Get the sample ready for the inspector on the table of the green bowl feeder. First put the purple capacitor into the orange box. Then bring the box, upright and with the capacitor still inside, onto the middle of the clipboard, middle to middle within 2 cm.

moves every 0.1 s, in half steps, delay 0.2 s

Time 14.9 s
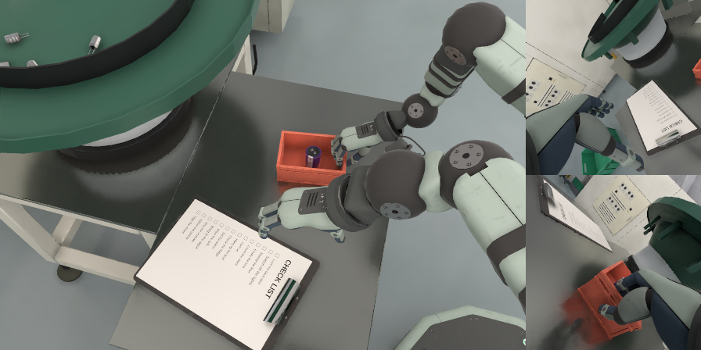C557 R537723403472596499404472494004t513527605i518546606m503543605r489546602e575624390 L508648325500600500596500471081t513510603i518411604m503411605r489410602e559583256

Rt502525489i498485492m501494496
Rt504532483i498483490m501492495
Rm500491495r502494497
Rt504529485i501482491m500489494
R501492498t502528485
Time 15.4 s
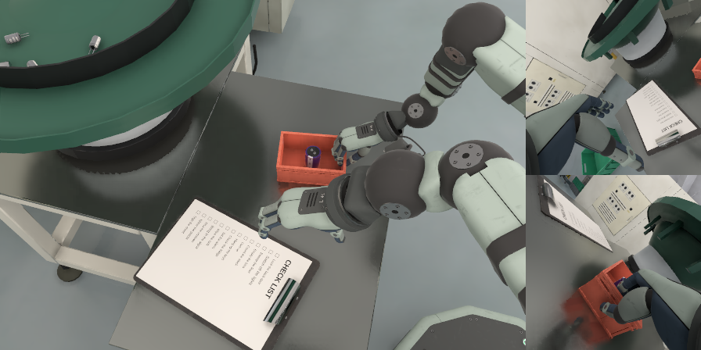C557 R537723403472596499404472494000t513531604i515544605m504542605r489540603e575624390 L508648325500600500596500471081t513510603i518411604m503411605r489410602e559583256

R502480500m502491495
R502468500r501497498
R501460498500502500500
R501458498
R501464498i499481490m498490494r500498499
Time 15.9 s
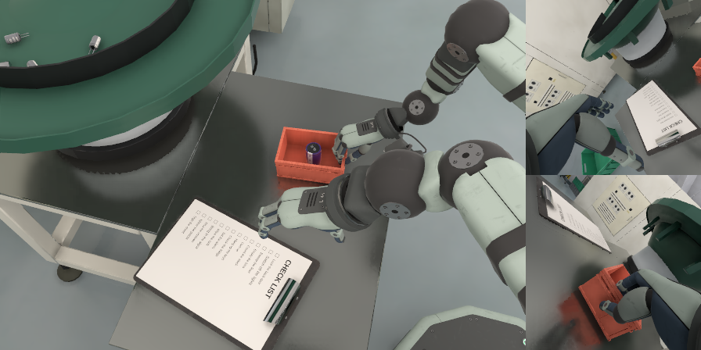C557 R537720403473596498404473494000t516531603i517545605m506541605r490538601e575621389 L508648325500600500596500471081t513510603i518411604m503411605r489410602e559583256

R501476498
R500488500
hold
R501496498
R501496498500500502500
